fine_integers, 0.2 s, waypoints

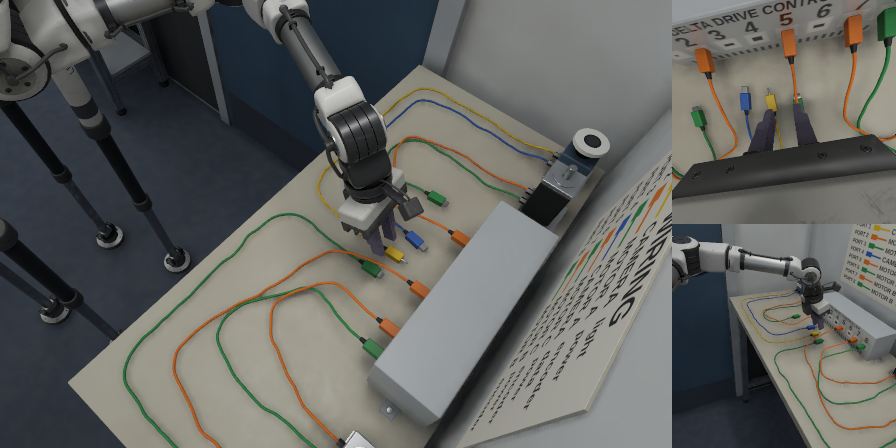R 843 35 76, 33 -9 -94, -25 -97 0, 26. Camera 871 -346 751, -14 48 -86, 93 37 5
84270,3482,7603,30256,-3834,5363,2579

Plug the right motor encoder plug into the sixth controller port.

82257,4706,7289,30336,-3599,5385,2579
